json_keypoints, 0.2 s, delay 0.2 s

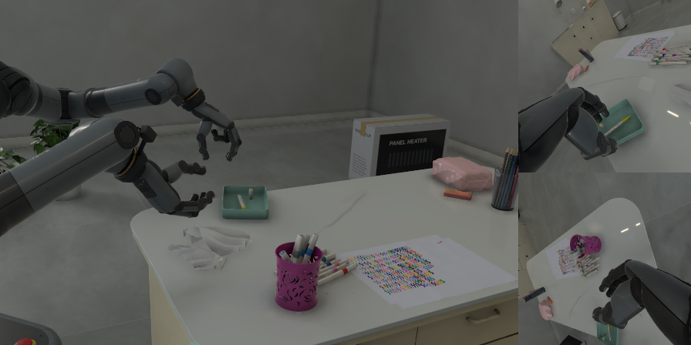R 537 212 203, 36 93 -7, 33 -20 -93, 31, tips 17 23 124, 26 70 125, 6 71 125, -15 70 121. L 424 534 156, 0 -1 -100, -88 -47 1, 41, tips 16 -18 123, 26 -76 124, 6 -76 125, -13 -40 66. Camera 955 -645 557, -32 89 -33, 94 34 3
{"right": {"points": [493.8, 100.2, 211.6, 528.4, 216.9, 226.7, 545.0, 206.9, 179.5], "thumb": [17.1, 23.0, 124.0], "index": [25.7, 70.4, 124.7], "middle": [5.6, 70.6, 125.0], "ring": [-14.7, 70.4, 121.3]}, "left": {"points": [424.1, 535.5, 276.3, 396.9, 519.9, 156.5, 451.0, 548.9, 156.2], "thumb": [16.4, -17.8, 123.3], "index": [26.2, -75.6, 124.4], "middle": [5.6, -75.6, 124.6], "ring": [-13.1, -40.3, 66.4]}}

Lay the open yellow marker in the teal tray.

{"done": true}
